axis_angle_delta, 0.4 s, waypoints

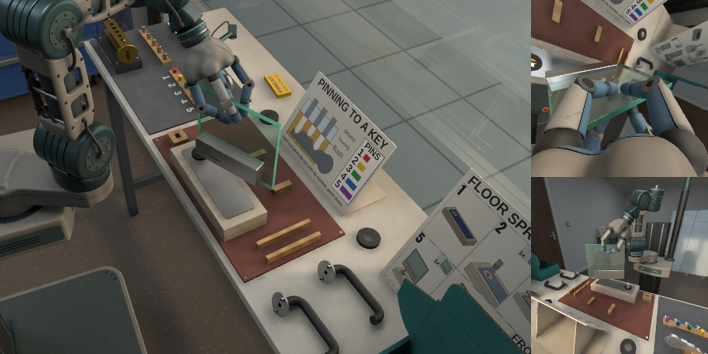R 519 -115 264, 31 -48 -82, -30 -87 40, 12, tips 0 -15 155, 15 0 156, 0 16 156, -16 0 156. Base. Camera 192 -873 984, 32 59 -74, 91 -41 7

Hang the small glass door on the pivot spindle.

position: -1.6 4.7 0.2; rotation: -0.03 0.02 -1.00 14.2; gripper: 0.0; thumb: 0.0 2.5 -1.6; index: -3.8 0.0 -3.1; middle: 0.0 -3.9 -3.1; ring: 3.9 0.0 -3.2
base: 0.0 0.0 0.0
